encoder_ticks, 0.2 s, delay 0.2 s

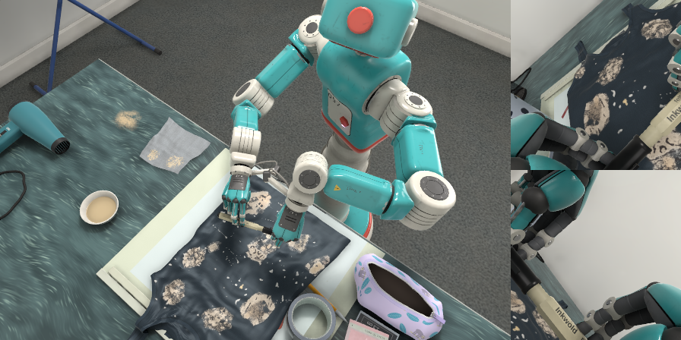R joints 70 3 -51 82 37 -41 17, 466 132 93, 37 52 -77, 56 54 63, 7, tips 10 21 82, 14 38 83, 2 37 83, -6 26 38, -14 26 34. L joints 113 56 -90 107 67 -89 90, 422 196 94, 4 -17 -99, -80 -60 7, 9, tips 10 -19 82, 14 -38 83, 3 -38 83, -7 -26 39, -14 -26 35. Torso joints 185. Camera 619 425 804, -29 -45 -84, -84 54 0
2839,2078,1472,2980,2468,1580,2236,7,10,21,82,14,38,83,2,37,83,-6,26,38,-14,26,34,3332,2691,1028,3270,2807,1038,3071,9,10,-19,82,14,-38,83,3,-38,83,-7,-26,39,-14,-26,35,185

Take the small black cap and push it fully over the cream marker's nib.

2836,2067,1472,2986,2450,1572,2248,0,12,41,73,14,27,78,4,27,77,-6,26,38,-14,26,34,3330,2681,1029,3261,2808,1040,3068,0,12,-40,74,13,-26,79,3,-29,78,-7,-26,38,-14,-26,36,185
